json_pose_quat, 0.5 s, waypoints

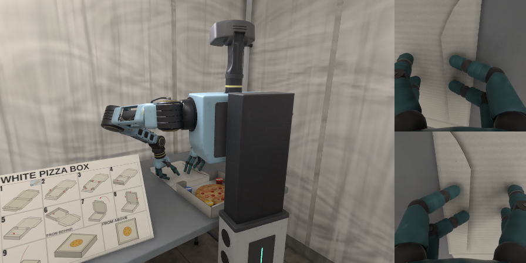R 512 -54 20, 0 0 -100, -22 98 0, 62, tips 19 -7 129, 19 71 129, -19 71 129, -19 5 121. L 467 149 12, 5 -21 -98, -21 95 -22, 48, tips 19 -6 123, 19 -70 129, -19 -69 129, -19 -9 119. Base. Camera -671 452 548, 90 -38 -23, -39 -92 1
{"right": {"position": [0.512, -0.054, 0.020], "rotation": [0.002, -0.109, 0.994, -0.001], "gripper": 0.062, "thumb": [0.019, -0.007, 0.129], "index": [0.019, 0.071, 0.129], "middle": [-0.019, 0.071, 0.129], "ring": [-0.019, 0.005, 0.121]}, "left": {"position": [0.467, 0.149, 0.012], "rotation": [0.014, -0.107, 0.988, -0.108], "gripper": 0.048, "thumb": [0.019, -0.006, 0.123], "index": [0.019, -0.070, 0.129], "middle": [-0.019, -0.069, 0.129], "ring": [-0.019, -0.009, 0.119]}, "base": [0.000, 0.000, 0.000]}

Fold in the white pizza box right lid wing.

{"right": {"position": [0.513, -0.058, 0.019], "rotation": [-0.006, -0.109, 0.993, 0.049], "gripper": 0.054, "thumb": [0.018, 0.001, 0.129], "middle": [-0.019, 0.070, 0.129], "ring": [-0.019, 0.005, 0.122]}, "left": {"position": [0.465, 0.155, 0.016], "rotation": [0.010, -0.107, 0.991, -0.079], "gripper": 0.060, "thumb": [0.017, 0.005, 0.130], "middle": [-0.019, -0.069, 0.130]}}
